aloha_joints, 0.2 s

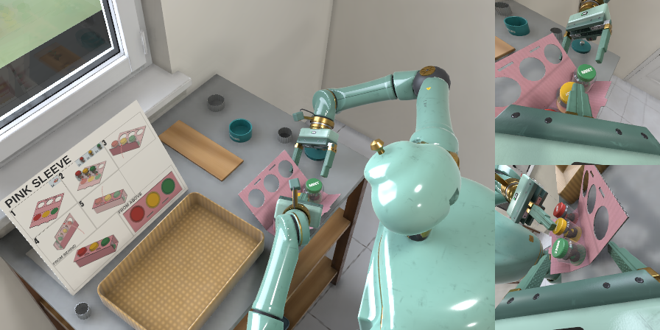R joints 24 88 -37 97 -53 83 -98, 394 -361 54, 0 87 -49, 80 -29 -52, 108. L joints 62 -2 -75 102 -153 62 -12, 379 -247 78, 7 -84 -53, -100 -7 -1, 0. Torso joints 198. Base. Camera 243 558 1189, 22 -60 -77, -94 -34 -1
[1.077, -0.028, -1.307, 1.786, -2.675, 1.082, -0.208, 0.00, 0.418, 1.537, -0.645, 1.685, -0.923, 1.452, -1.716, 0.98, 0.198, 0.000, 0.000, 0.000]

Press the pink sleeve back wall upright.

[1.079, -0.035, -1.322, 1.758, -2.673, 1.095, -0.212, 0.00, 0.410, 1.551, -0.646, 1.767, -0.888, 1.357, -1.652, 0.98, 0.197, 0.000, 0.000, 0.000]
